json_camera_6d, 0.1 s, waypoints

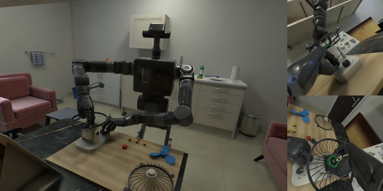R -282 134 779, -6 96 28, 48 27 -83, 41, tips 14 18 124, 24 74 125, 6 74 125, -10 43 56, -22 41 51. L -231 218 864, -63 73 -25, 49 63 60, 0, tips 15 -42 124, 24 -50 125, 7 -51 125, -10 -42 60, -22 -40 55. Base. Camera 1267, 6 -96 -28
{"right": {"position": [-0.282, 0.134, 0.779], "rotation": [0.875, -0.084, 0.477, 0.480, 0.271, -0.834], "gripper": 0.041, "thumb": [0.014, 0.018, 0.124], "index": [0.024, 0.074, 0.125], "middle": [0.006, 0.074, 0.125], "ring": [-0.010, 0.043, 0.056], "little": [-0.022, 0.041, 0.051]}, "left": {"position": [-0.231, 0.218, 0.864], "rotation": [-0.598, -0.254, 0.760, 0.490, 0.634, 0.598], "gripper": 0.000, "thumb": [0.015, -0.042, 0.124], "index": [0.024, -0.050, 0.125], "middle": [0.007, -0.051, 0.125], "ring": [-0.010, -0.042, 0.060], "little": [-0.022, -0.040, 0.055]}, "base": [0.000, 0.000, 0.000]}

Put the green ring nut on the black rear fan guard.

{"right": {"position": [-0.282, 0.134, 0.779], "rotation": [0.953, -0.030, 0.302, 0.298, 0.279, -0.913], "gripper": 0.027, "thumb": [0.016, 0.033, 0.121], "index": [0.023, 0.067, 0.124], "middle": [0.006, 0.069, 0.124], "ring": [-0.011, 0.043, 0.056], "little": [-0.021, 0.040, 0.053]}, "left": {"position": [-0.233, 0.223, 0.864], "rotation": [-0.598, -0.256, 0.759, 0.490, 0.633, 0.600], "gripper": 0.000, "thumb": [0.016, -0.045, 0.123], "index": [0.023, -0.047, 0.124], "middle": [0.006, -0.049, 0.124], "ring": [-0.010, -0.042, 0.060], "little": [-0.021, -0.040, 0.055]}, "base": [0.000, -0.001, 0.001]}
